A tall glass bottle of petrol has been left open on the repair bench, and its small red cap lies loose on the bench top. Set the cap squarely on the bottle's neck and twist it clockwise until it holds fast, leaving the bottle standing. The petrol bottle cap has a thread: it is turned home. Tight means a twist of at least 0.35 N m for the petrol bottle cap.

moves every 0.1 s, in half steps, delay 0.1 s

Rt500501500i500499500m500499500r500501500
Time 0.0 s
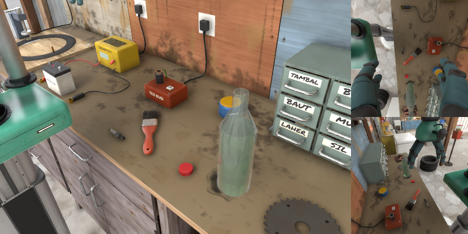C536 R444548471500600500568500573126t518426647i518574647m482574647r482426647e394479414

R504506495500498500500t500512500i500488500m500488500r500512500
R512516485500494500500
R528538468500488500500t500511499i500489499m500489499r500511499
R543558449500482500500t500507499i500490499m500490499r500510499
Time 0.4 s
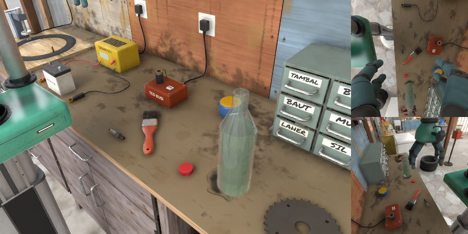C536 R445550469500600500566500575109t518437647i518562647m482562647r482438647e394479414

R555572436500480500500t500506500i500489500m500489500r500511500
R558576432500478500500t500505500i500488500m500488500r500512500
R559578432500478500500t500505500i500488500m500488500r500512500
R558578432499478498500t500507500i500488500m500488500r500512500
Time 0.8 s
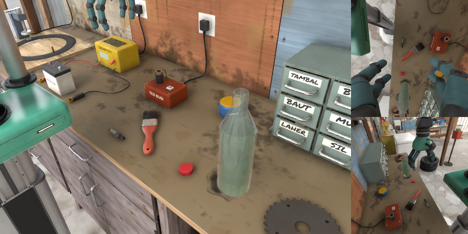C536 R456565456499600500554500584089t518445647i518550647m482550647r482450647e399480412

R558578430499480498500t500508500i500489500m500489500r500511500
R558578430499480498500t500509500i500495500m500495500r500505500
R558576432500478500500t500509500i500496500m500496500r500504500
R558578432500478500500t500509500
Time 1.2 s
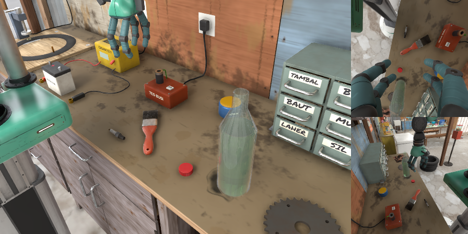C536 R468581442500600500542500591069t518455646i518539647m482539647r482461647e408482411

R558576432499478498500t500502500i500491499m500491499r500509499
R559578432499478498500t500515498i500474494m500474494r500526494
R558578432499478498500t500507499i500491499m500491499r500509499
R558578432499480498500t500501500i500507501m500507501r500493501
